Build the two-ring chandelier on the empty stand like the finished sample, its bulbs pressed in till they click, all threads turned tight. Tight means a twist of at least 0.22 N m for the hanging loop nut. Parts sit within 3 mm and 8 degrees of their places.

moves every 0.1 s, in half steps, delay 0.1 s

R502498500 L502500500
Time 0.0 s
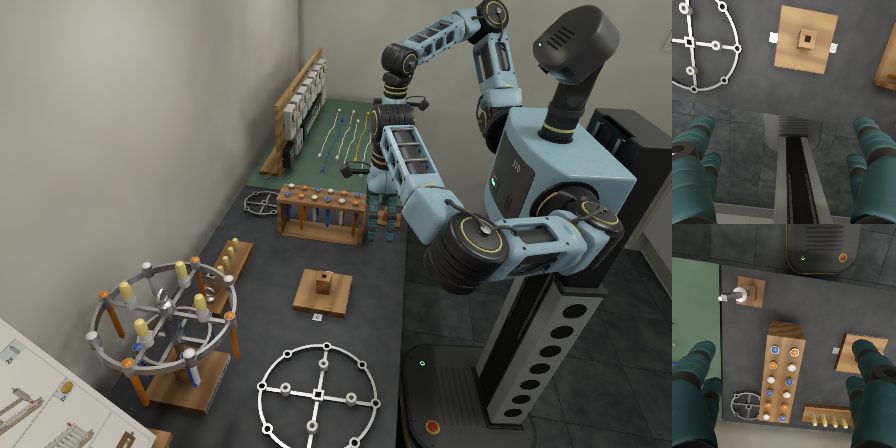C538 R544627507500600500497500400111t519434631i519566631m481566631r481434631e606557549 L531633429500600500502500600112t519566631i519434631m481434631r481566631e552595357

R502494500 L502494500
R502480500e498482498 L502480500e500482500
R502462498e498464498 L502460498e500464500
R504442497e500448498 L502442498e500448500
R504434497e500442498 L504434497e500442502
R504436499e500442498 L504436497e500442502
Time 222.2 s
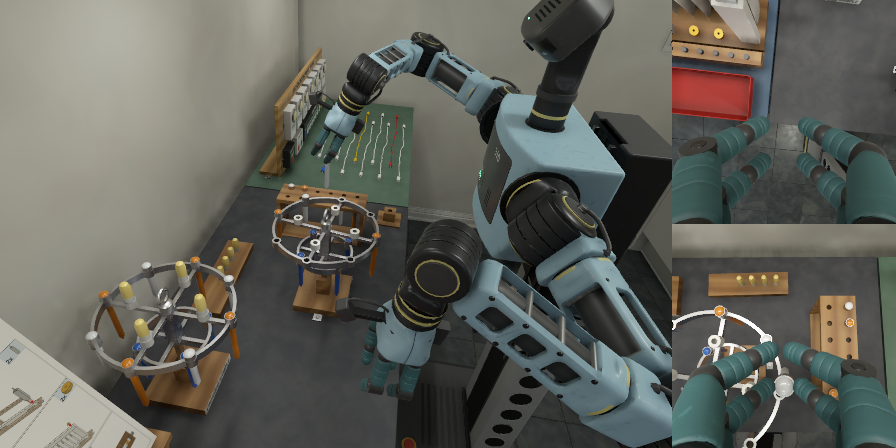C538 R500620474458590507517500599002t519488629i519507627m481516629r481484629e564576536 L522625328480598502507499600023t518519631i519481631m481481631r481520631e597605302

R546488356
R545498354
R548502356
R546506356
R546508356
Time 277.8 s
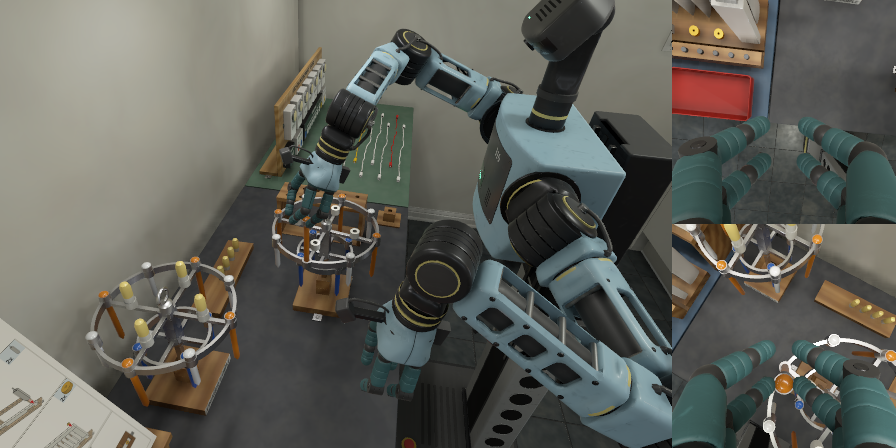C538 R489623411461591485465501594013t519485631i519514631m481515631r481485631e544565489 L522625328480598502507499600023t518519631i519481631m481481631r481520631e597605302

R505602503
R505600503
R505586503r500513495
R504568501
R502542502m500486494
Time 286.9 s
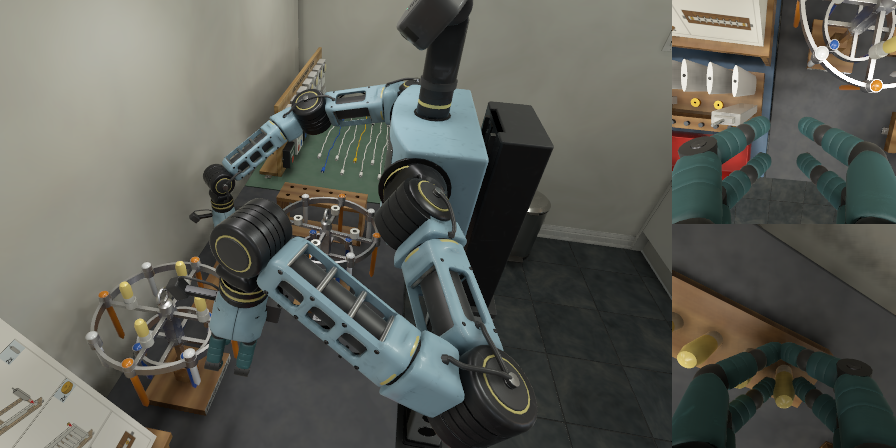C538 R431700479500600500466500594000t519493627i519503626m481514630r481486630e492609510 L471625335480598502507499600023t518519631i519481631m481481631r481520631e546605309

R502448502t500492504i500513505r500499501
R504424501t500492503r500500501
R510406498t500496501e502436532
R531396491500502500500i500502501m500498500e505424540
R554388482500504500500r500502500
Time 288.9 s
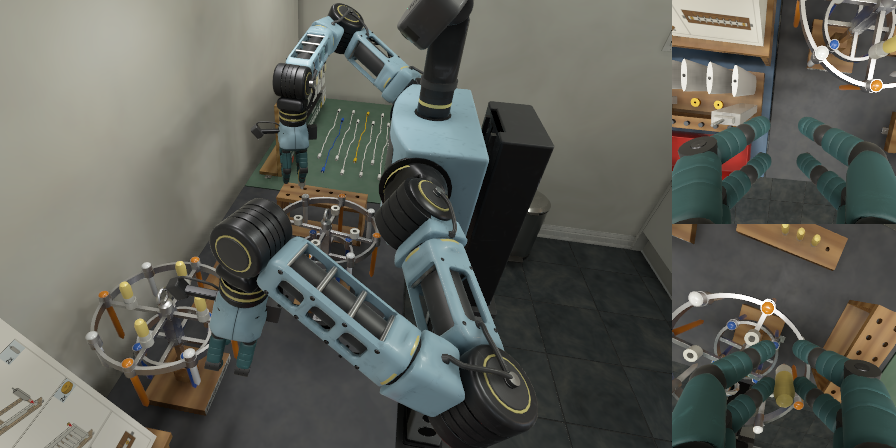C538 R485626458498600500481500598013t519485631i519515631m481516631r481485631e509561531 L471625335481598502507499600023t518519631i519481631m481481631r481520631e546605309

R622498418500512498500r500505499e486456431
R615524413499512496500m500495498e476460411
R606548412499512496500e468472400
R594566424499510496500e466484398
R579570439m500495498
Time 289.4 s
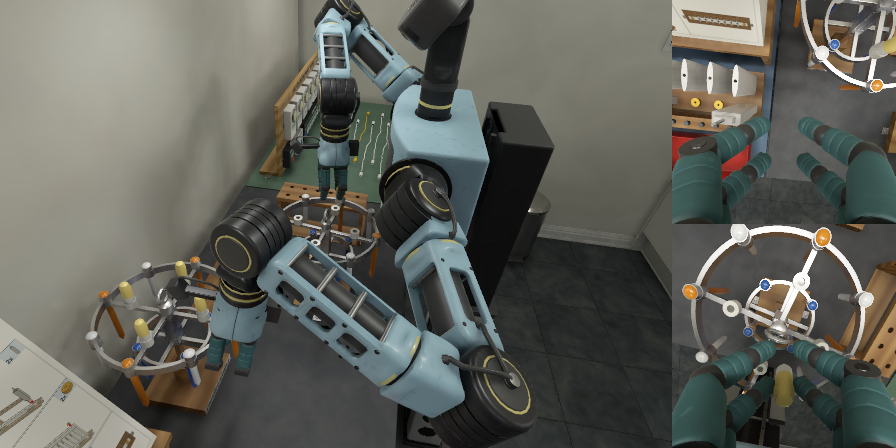C538 R507628443499600501488499599013t519485631i519515631m481515631r481485631e507553518 L471625335481598502507499600023t518519631i519481631m481481631r481520631e546605309

R554552460498504498500
Rr500506498
R515512493
Rm500494498
R504502501
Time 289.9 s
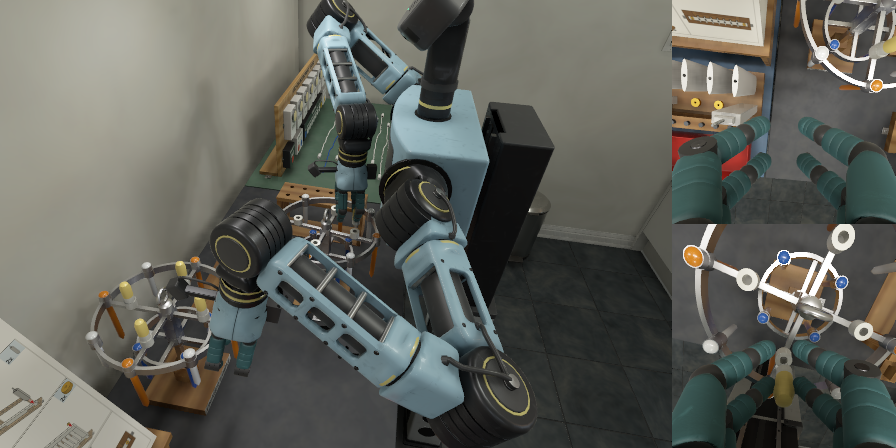C538 R515636436499600501491499600013t519485631i519515631m481515631r481485631e503552506 L471625335480598502507499600023t518519631i519481631m481481631r481520631e546605309

hold
hold
Rr500507498
R502500500
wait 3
R502510502m500493498
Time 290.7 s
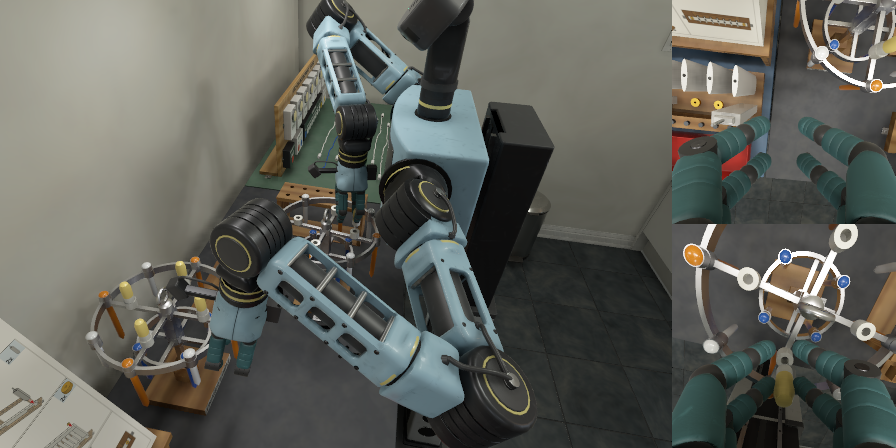C538 R515637436500600500491500600013t519485631i519515631m481515631r481485631e502552505 L471625335480598502507499600023t518519631i519481631m481481631r481520631e546605309

R502520502498500498500
R503528504r500507497
R503528504
R502520502
Rm500493498
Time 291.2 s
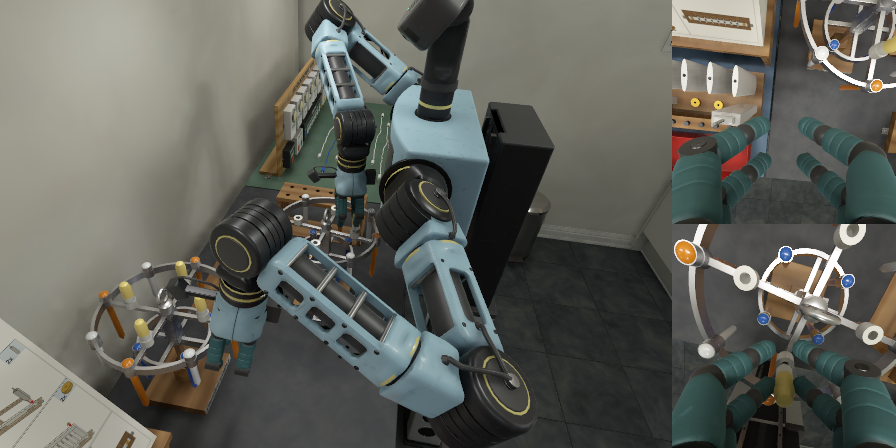C538 R515640436500600499491501600013t519485631i519515631m481515631r481485631e501554505 L471625335480598502507499600023t518519631i519481631m481481631r481520631e546605309

R502504502
hold
Rm500492498
hold
Rt500494500i500506500m500499498r500501498
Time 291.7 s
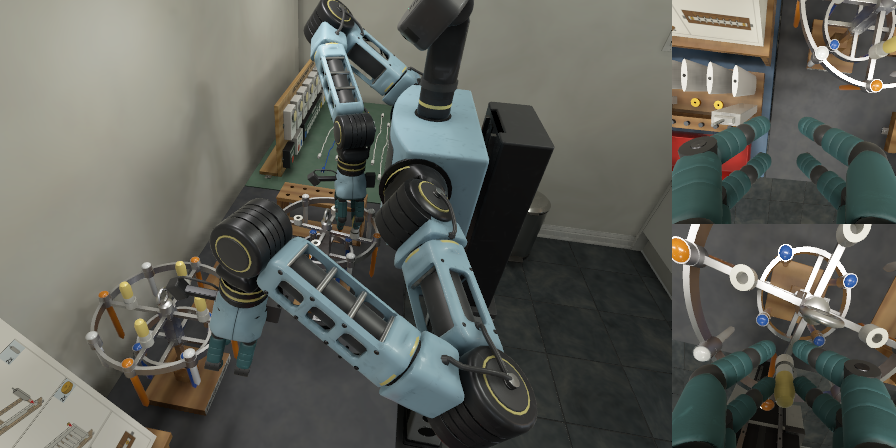C538 R515642436500600499491501600013t519485631i519515631m481515631r481485631e501554504 L471625335480598502507499600023t518519631i519481631m481481631r481520631e546605309

Rt500490500i500509500m500504499r500495499
Rm500506499r500494499
Ri500505500m500507499r500493499
Rm500506500r500494501
hold
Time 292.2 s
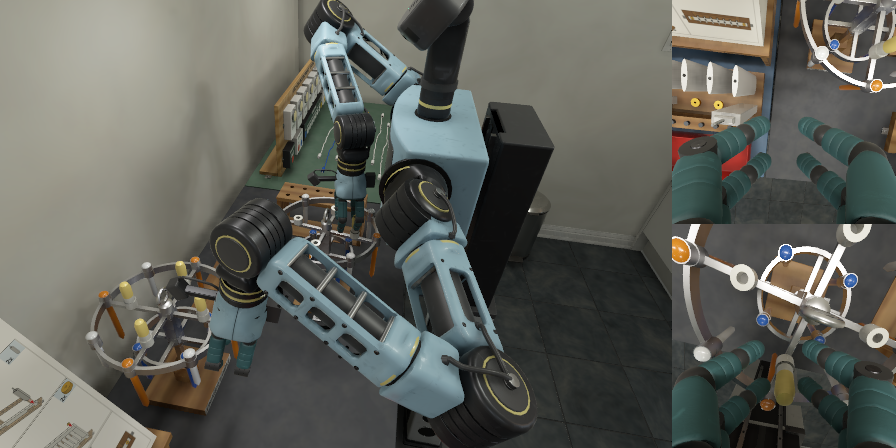C538 R515642436500600499491501600031t519476631i519524631m481521630r481479630e501554504 L471625335480598502507499600023t518519631i519481631m481481631r481520631e546605309

R502496502
R502484502
R502470502m500501501
R502460502
R504458501502502500500
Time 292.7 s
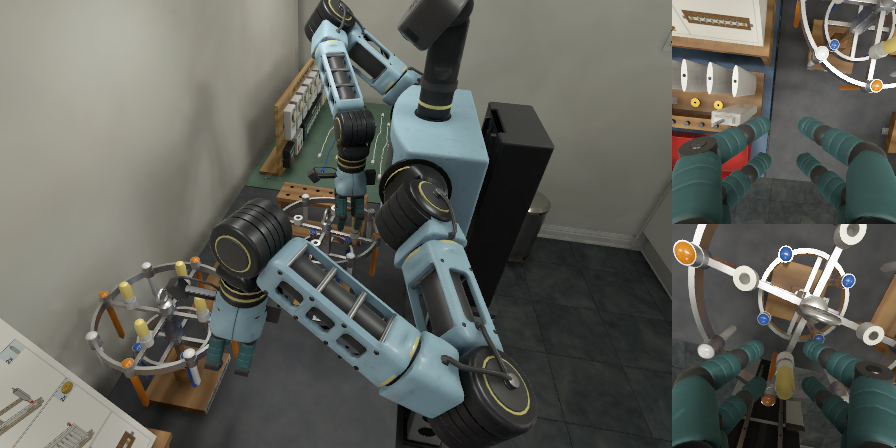C538 R515639436500600499491501600032t519476631i519524631m481524631r481476631e501554505 L471625335480598502507499600023t518519631i519481631m481481631r481520631e546605309

R504470501
hold
R502492502500500500500
Rt500505500i500495500m500494500r500505500
hold
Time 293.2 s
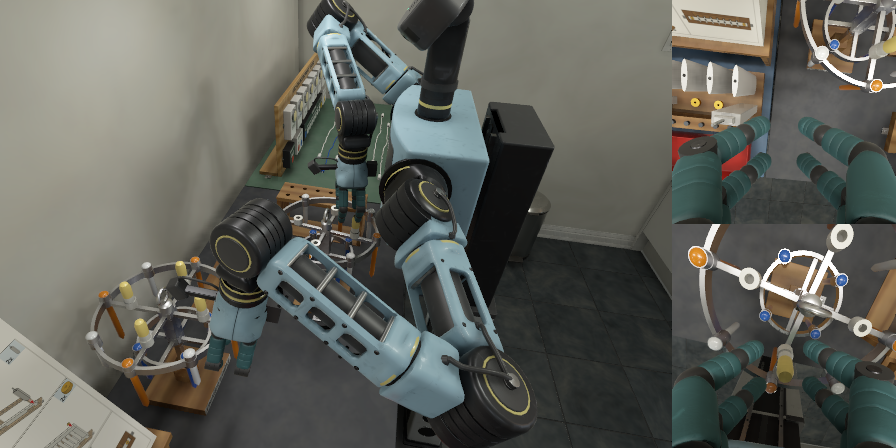C538 R515634436501600500492500600032t519476631i519524631m481524631r481476631e503552507 L471625335480598502507499600023t518519631i519481631m481481631r481520631e546605309

Rt500505500i500495500m500494500r500505500
Rt500505500i500495500m500494500r500505500
Rt500505500i500495500m500494500r500505500
Rt500505500i500495500m500494500r500505500
R502500502t500505500i500495500m500494500r500505500
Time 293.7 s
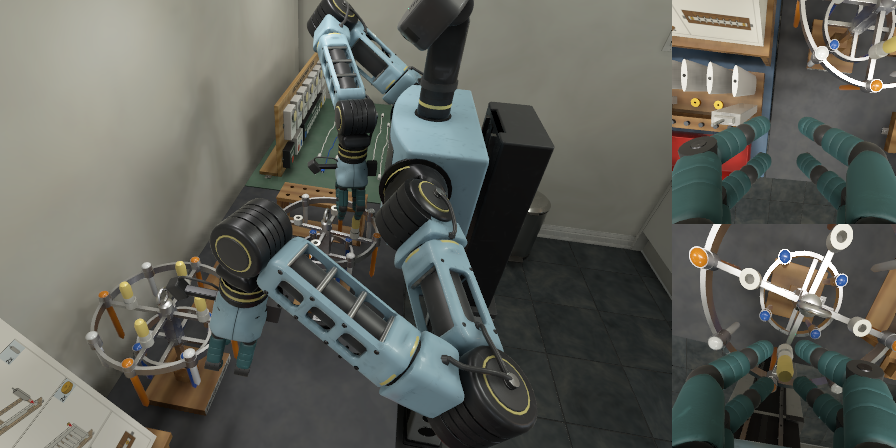C538 R515634436501600500491500600016t519484631i519516631m481515631r481484631e503552507 L471625335480598502507499600023t518519631i519481631m481481631r481520631e546605309

Rt500505500i500495500m500494500r500505500
Rt500505500i500495500m500494500r500505500
Rt500505500i500495500m500494500r500505500
Rt500505500i500495500m500495500r500505500
Rt500505500i500495500r500505500
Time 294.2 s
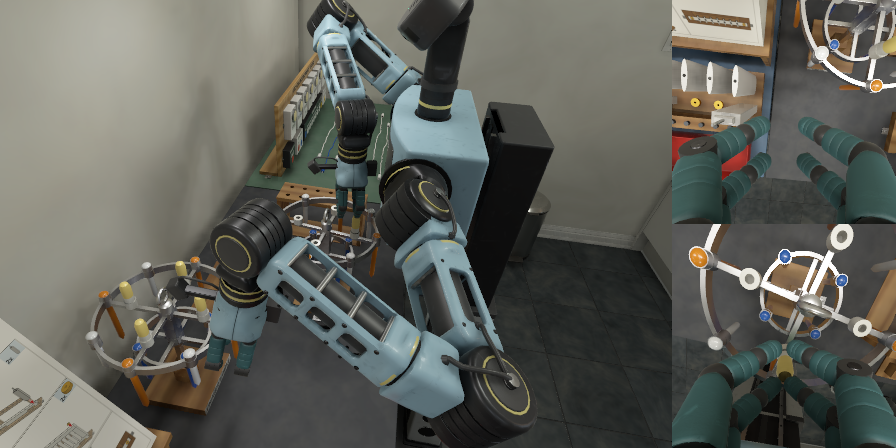C538 R515634436501600500491500600001t519492631i519509631m481507631r481491631e503552507 L471625335480598502507499600023t518519631i519481631m481481631r481520631e546605309

Rt500502500i500497500r500503500
Rt500509495i500485493m500485492r500514493
Rt500505498i500492497m500492497r500507497
Ri500494497m500494497r500505497
Rt500503499r500505498
Rr500505498
Ri500495497
R504502501r500505498
R506506501
R513514502500498502500t500502499i500495498m500495498
R516518501
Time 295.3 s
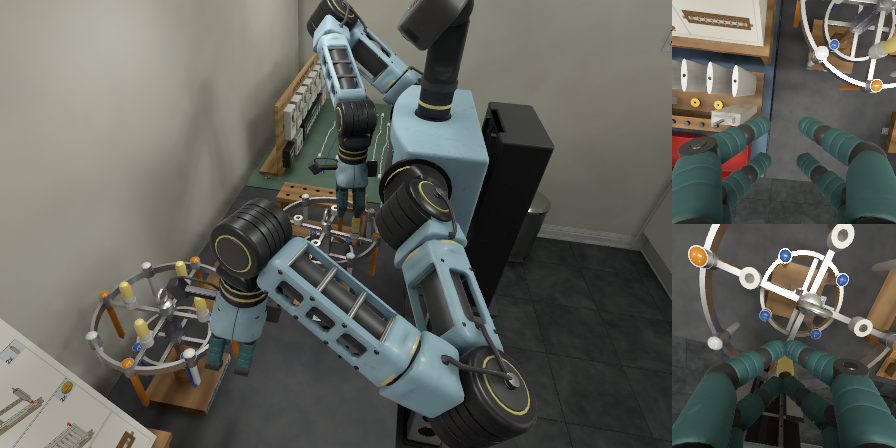C538 R515635436501600500491500600000t519495631i519507631m481505631r481493631e503552507 L471625335480598502507499600023t518519631i519481631m481481631r481520631e546605309

R518520501
R514522500r500504498
R510524500m500494497r500505498
R506526501
R504530501m500493498
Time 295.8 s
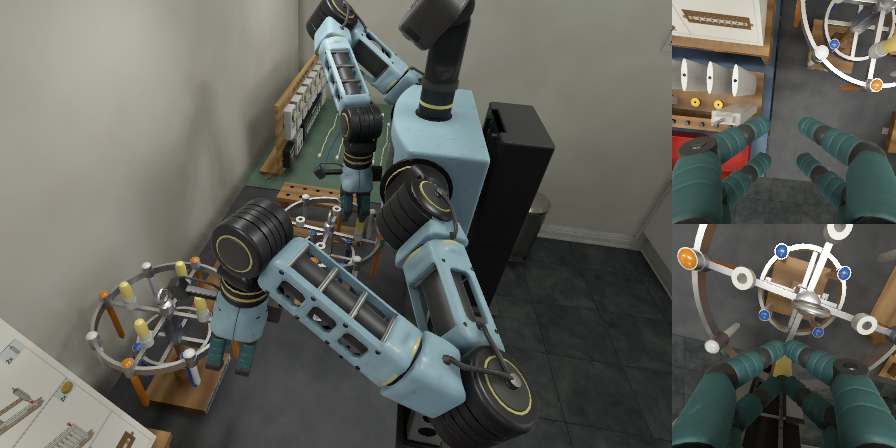C538 R518637435500600500491500600000t519494631i519507631m481505631r481491631e502552504 L472625335480598502507499600023t518519631i519481631m481481631r481520631e546605309

R503530504r500507498
R501524504
R499512504
R497500505
R495488505i500496498
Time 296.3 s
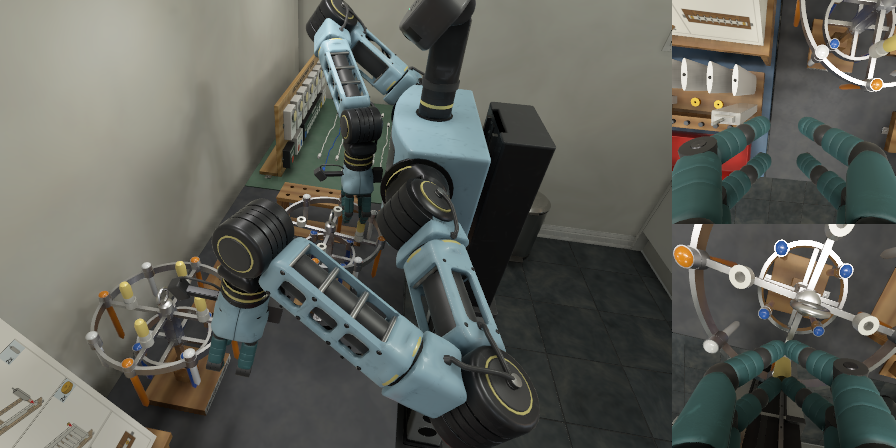C538 R518638435501600500491500600000t519494631i519507631m481505631r481490631e502553504 L472625335480598502507499600023t518519631i519481631m481481631r481520631e546605309

R494480503t500501499m500493498
R498482502t500496499i500501499m500499499r500503499
Rt500487500i500511500m500511500r500492500
R502492502t500482500i500518500m500519500r500485500
Rt500485501r500486500
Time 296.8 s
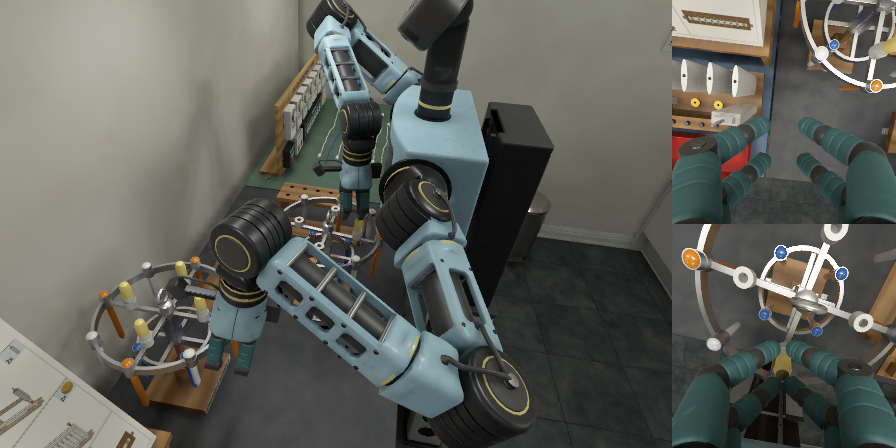C538 R517635436500600500491500600009t519486631i519512631m481509631r481488631e503552505 L471625335480598502507499600023t518519631i519481631m481481631r481520631e546605309

Ri500510500m500511500
Rt500497500
Ri500501500r500498500
Rm500501500
Rt500501500
Ri500499500
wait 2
R500516500e498498486
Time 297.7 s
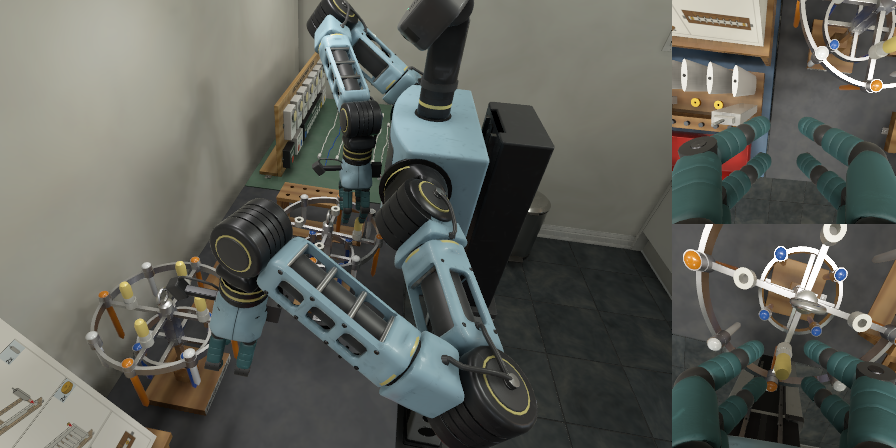C538 R517635436500600500491500600032t519476631i519524631m481524631r481476631e503552506 L471625335480598502507499600023t518519631i519481631m481481631r481520631e546605309

R500532498
R500546498
R500548500
R500536502500500500500
hold
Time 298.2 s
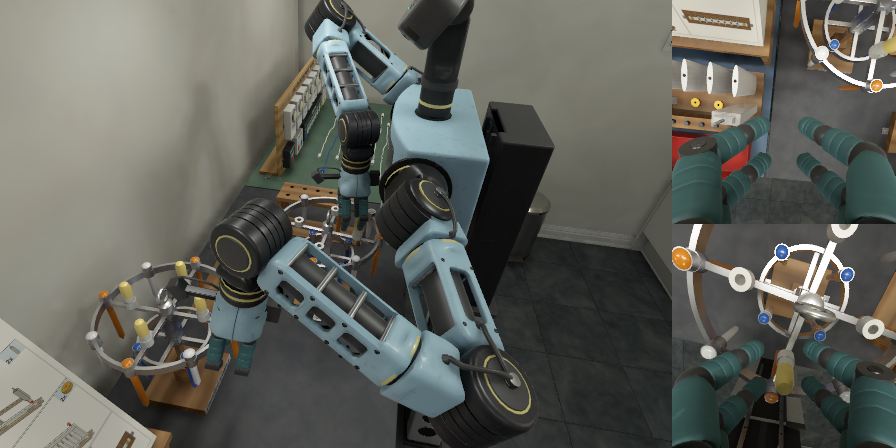C538 R517641435500600500491500600032t519476631i519524631m481524631r481476631e501553502 L471625335480598502507499600023t518519631i519481631m481481631r481520631e546604309

hold
Rt500505500i500495500m500494500r500505500
hold
Rt500505500m500494500r500505500
Rt500505500i500496500m500495500r500505500
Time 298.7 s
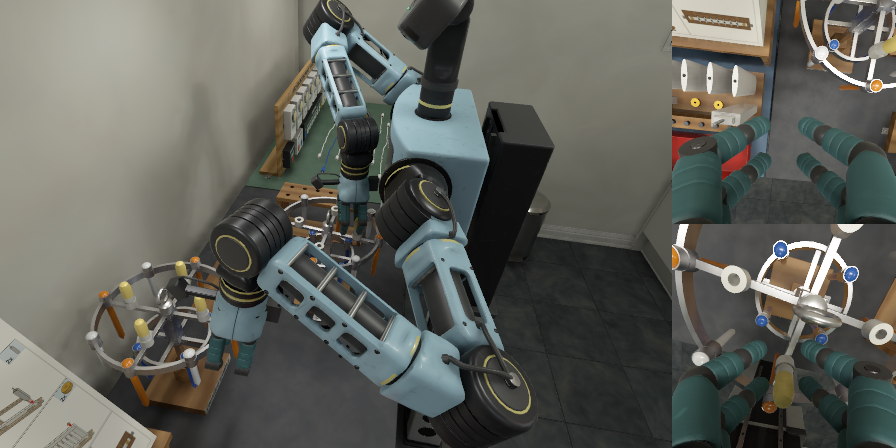C538 R516643435500600500491500600025t519479631i519521631m481520631r481479631e501553502 L471625335480598502507499600023t518519631i519481631m481481631r481520631e546604309

Rt500505500i500496500r500505500
Ri500496500
Rt500506498i500491497m500489496r500510497
Rt500512495i500481492m500478490r500520491
Rt500499501i500500501m500499500r500501500
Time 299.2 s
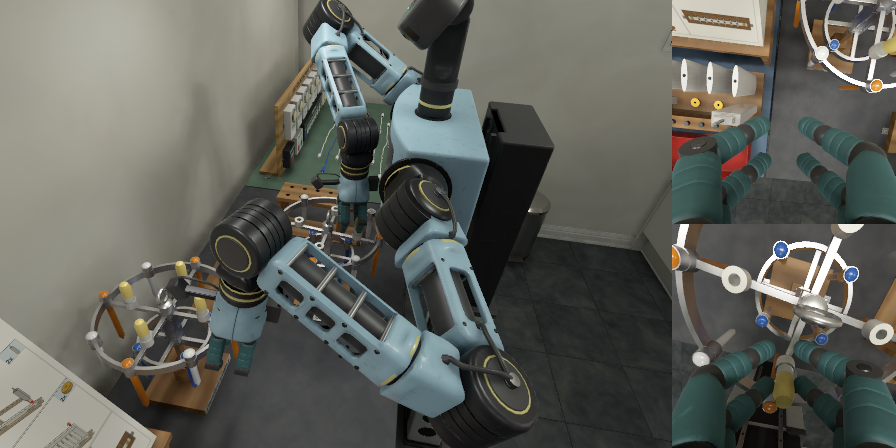C538 R516643435500600500491500600012t519486631i519515630m481516631r481484631e501553502 L471625335480598502507499600023t518519631i519481631m481481631r481520631e546604309

R499498508t500495502r500501500
R494494513
R495490515
R496486511m500498499
R499488506r500503499
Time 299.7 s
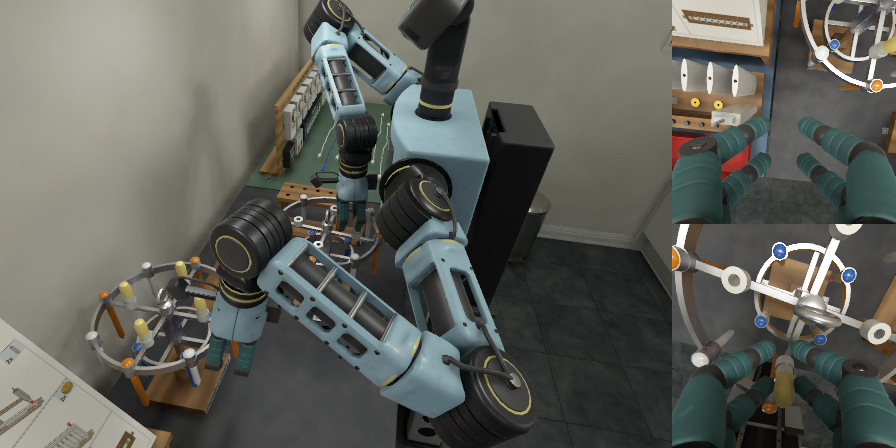C538 R516643437500600500491500600012t519485631i519514631m481516632r481484632e501553503 L471625335480598502507499600023t518519631i519481631m481481631r481520631e546604309

hold
Rm500497499
Rr500504499
Rm500496499
Rm500496498
Rt500494500i500506500m500502498r500498499
Rt500490500i500510500m500507498r500492499
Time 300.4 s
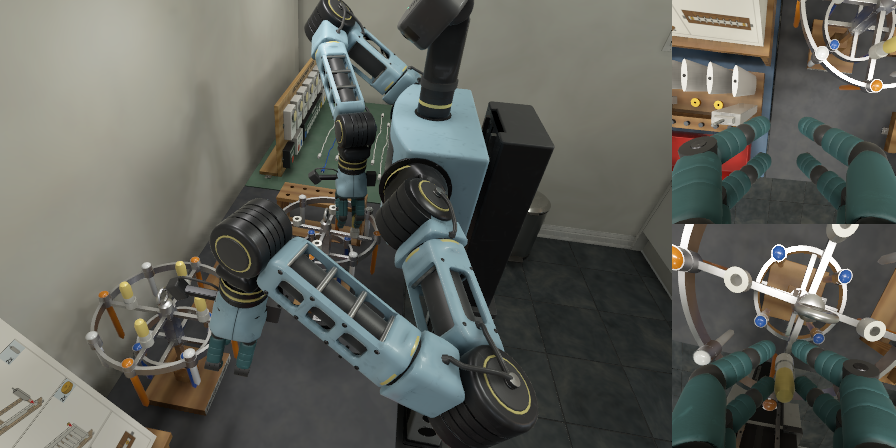C538 R515641437500600500491500600013t519485631i519514631m481516632r481484631e501553505 L471625335480598502507499600023t518519631i519481631m481481631r481520631e546604309

Rm500509499r500491499
Rm500507500r500493500
Rm500503501
hold
R502496502
R502474502
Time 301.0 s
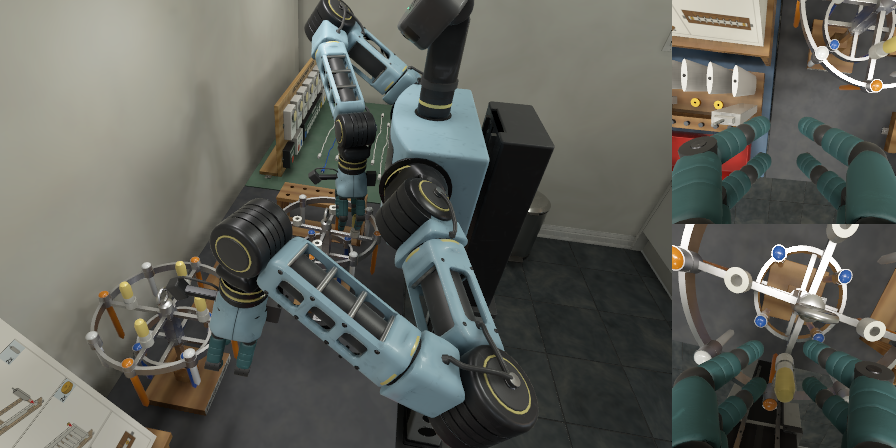C538 R515641437500600500491500600032t519475631i519524631m481525631r481476631e501553505 L471625335480598502507499600023t518519631i519481631m481481631r481520631e546604309

R497452507500502500500t500501500i500498500m500499500r500501500
R477438530500512502500i500500499
R454440559499522504500i500500499
R435454591499534506500i500501500
R422470611501540508500
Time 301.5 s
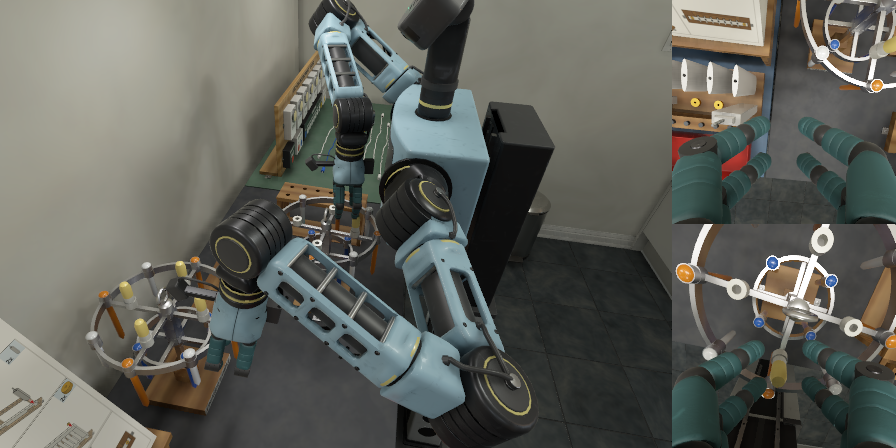C538 R512633440499600500495500600031t519476631i519524631m481524631r481476631e505552512 L471625335480598502507499600023t518519631i519481631m481481631r481520631e546604309

R411484617502544510500e559514603
R399494609504548510500
R385510587504548511500
R373528565506546509500
R372554545506544509500
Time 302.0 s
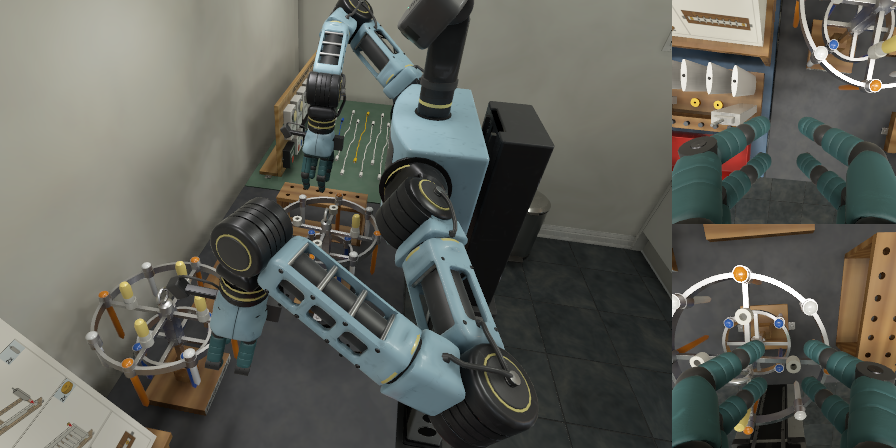C538 R494630460494600501524501597032t519476631i519525631m481524631r481476631e514555532 L472625335480598502507499600023t518519631i519481631m481481631r481520631e546604309

R376578534506540509500
R387598526506538509500e449534464
R395610525506536509500e444540459
R398616522504534510500e443548455
R400618522504534510500
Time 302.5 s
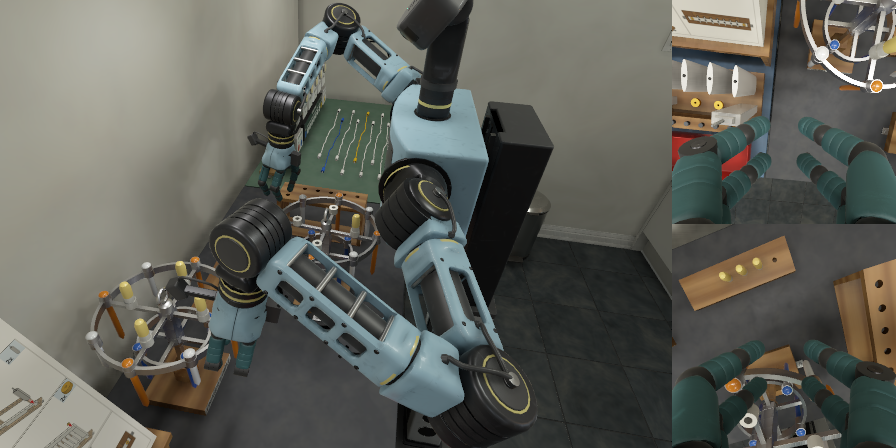C538 R470644467491599506550499587032t519476631i519524631m481524631r481476631e506562528 L471625335480598502507499600023t518519631i519481631m481481631r481520631e546605309

R400618522504534510500r500499500
R400618522506534509500
R400618520506534509500
R400618520506532509500
R403612517506530509500
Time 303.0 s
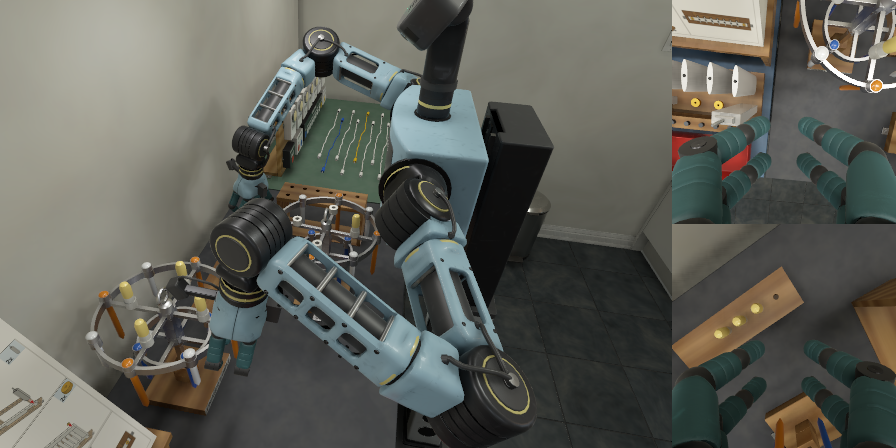C538 R450667471490599512568499573032t519476631i519524631m481524631r481476631e495575519 L471625335480598502507499600023t518519631i519481631m481481631r481520631e546605309

R412604518505528507500e468608445
R431584514503524508500
R453562510503518506500
R473536507
hold
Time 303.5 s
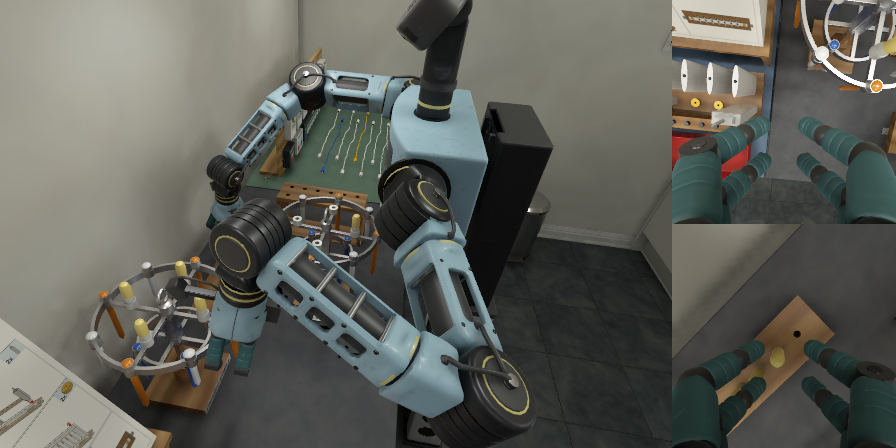C538 R434685474489598517581499559032t519476631i519524631m481524631r481476631e490592509 L471625335480598502507499600023t518519631i519481631m481481631r481520631e546605309

hold
hold
hold
R502518502
R502536502
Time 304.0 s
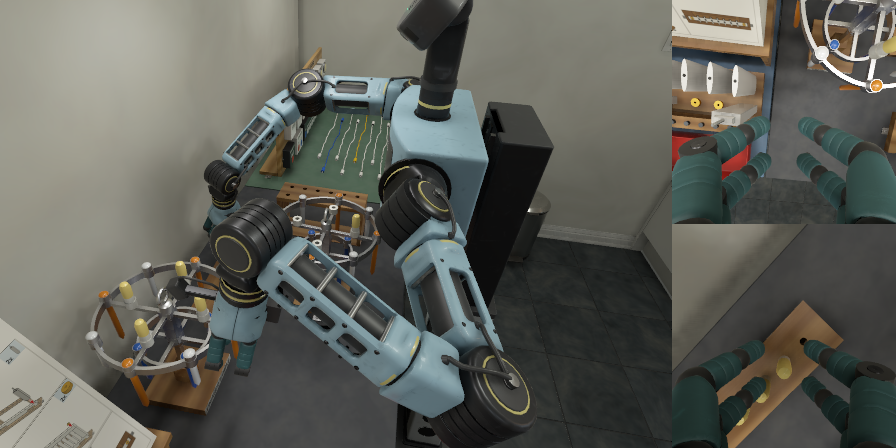C538 R432688474488598517582500558032t519476631i519524631m481524631r481476631e489595507 L471625335480598502507499600023t518519631i519481631m481481631r481520631e546605309

R502548502498500502500
R500548502
R502544502
R502538502
R502526502
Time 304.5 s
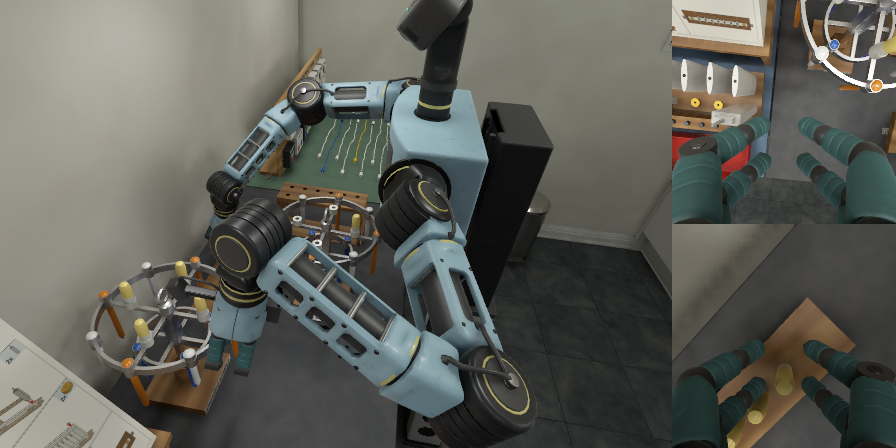C538 R432696474488598517582500558032t519476631i519524631m481524631r481476631e489600505 L471625335480598502507499600023t518519631i519481631m481481631r481520631e546605309

hold
hold
Rt500505500i500495500m500495500r500505500
Rr500510500
Rt500505500i500495500r500504500
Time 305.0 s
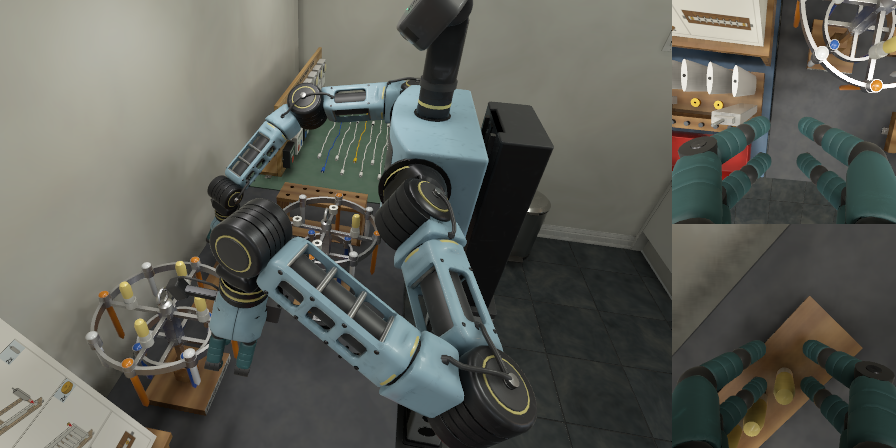C538 R432699474487598517582501558027t519479631i519522631m481522631r481478631e489602504 L471625335480598502507499600023t518519631i519481631m481481631r481520631e546605309

Rt500505500i500495500m500496500r500504500
Rt500504500i500495500m500496500r500503500
Rt500501500i500498500m500499500r500501500
Rt500508497i500487496m500487496r500513496
Rt500516492i500475488m500475488r500525488
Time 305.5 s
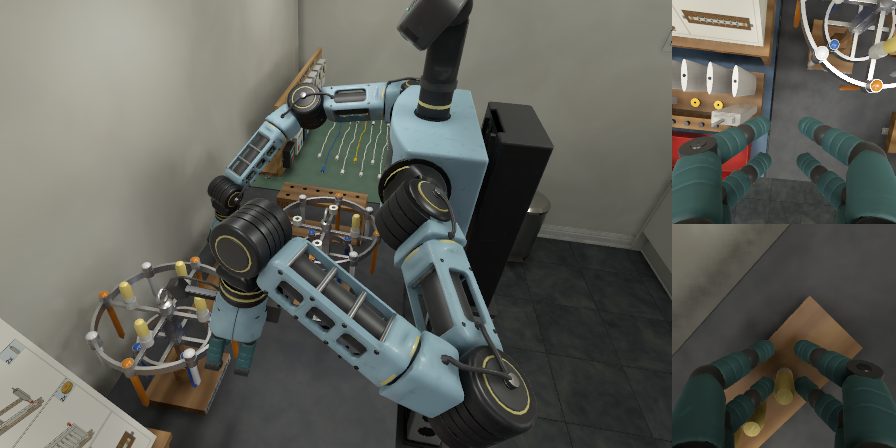C538 R432699474487598517582501558015t519484631i519516631m481517631r481484631e489602504 L471625335480598502507499600023t518519631i519481631m481481631r481520631e546605309

R502496500t500520490i500471483m500470483r500530483
R502476500t500494503i500508503m500500501r500500501
R502450500t500492504r500499501
R504424501i500511504
R511408502i500506502
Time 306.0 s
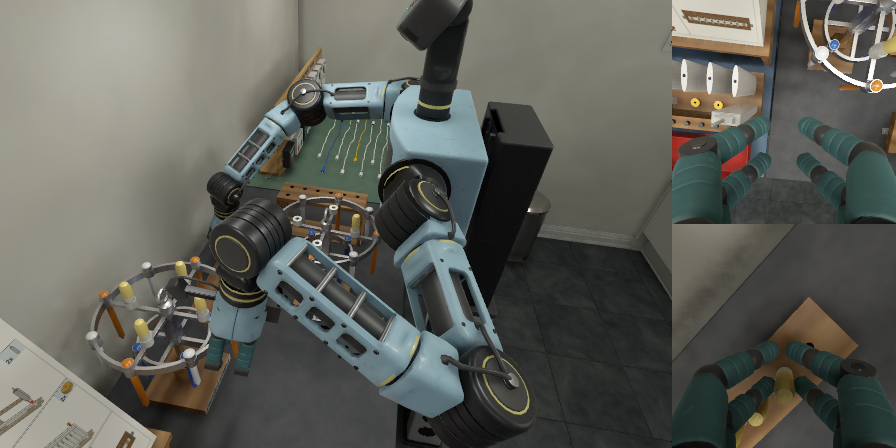C538 R432695474487598517582501558007t519487630i519511629m481516631r481484631e489600505 L471625335480598502507499600023t518519631i519481631m481481631r481520631e546605309

R529394501500496500500m500498500
R548386498500494498500
R566380496500492498500m500497500r500502500
R578376494500490498500m500497499
R586376495502490498500
